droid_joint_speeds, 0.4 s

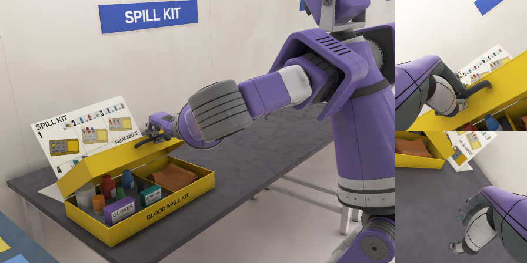R joints 97 73 -92 117 71 -43 14, 459 -228 172, 0 0 -100, 81 59 0, 36, tips 15 21 125, 24 72 126, 6 72 125, -10 40 66. L joints 49 93 -60 134 -24 -46 110, 469 323 245, 64 0 -77, -77 -2 -64, 0, tips 14 -39 123, 24 -52 125, 5 -52 124, -10 -43 56. Torso joints 483. Base. Camera -342 999 649, 64 -68 -35, -74 -67 -4

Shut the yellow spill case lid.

[0.00, 0.00, 0.00, 0.00, 0.00, 0.00, 0.00, 0.63, 0.000, 0.000, 0.000, 0.000, 0.000, 0.000, 0.000, 0.000, 0.000, 0.000, 0.000, 0.000, -0.01, 0.01, -0.01, -0.01, -0.05, 0.00, 0.03, 1.00, 0.000, 0.000, 0.000, 0.000, 0.000, 0.000, 0.000, 0.000, 0.000, 0.000, 0.000, 0.000, 0.000, 0.000, 0.000, 0.000]
